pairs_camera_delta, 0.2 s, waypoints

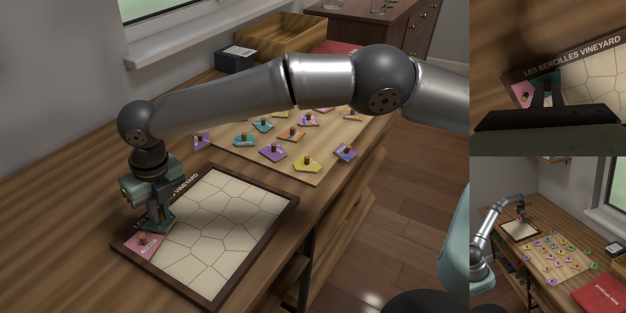R -153 116 711, -1 75 66, 76 -42 49, 13. Camera 555, -4 -80 -60

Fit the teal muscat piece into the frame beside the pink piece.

position x=-2 y=+5 z=+2 rotation rx=+0.2 ry=-0.7 rz=+0.1 grip=-13
